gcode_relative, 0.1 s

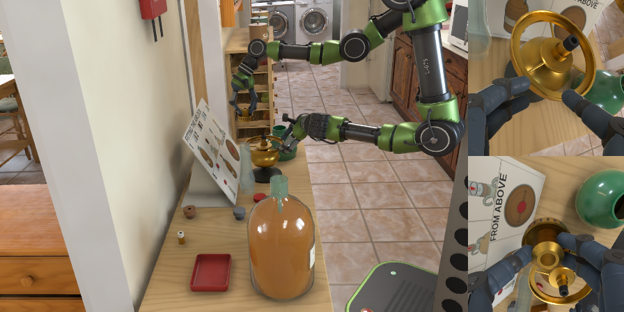R 709 108 232, 0 0 -100, -53 -85 0, 23, tips 0 -20 145, 12 20 146, -12 20 146. L 501 157 160, 73 -3 -68, 33 -86 40, 34, tips 0 26 145, 12 -25 146, -12 -25 146. Base. Camera -274 1306 777, 60 -68 -43, -77 -63 -7

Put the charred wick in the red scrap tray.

T1 G91 G1 X0.0 Y0.0 Z0.0 A0.0 B0.0 C0.0 S8.1
T2 G91 G1 X4.7 Y0.8 Z2.9 A-1.3 B3.2 C1.6 S29.7
T2 M100 (thumb) 0.0 -2.5 -0.2
T2 M100 (index) 0.0 2.8 -0.2
T2 M100 (middle) 0.0 1.6 -0.2
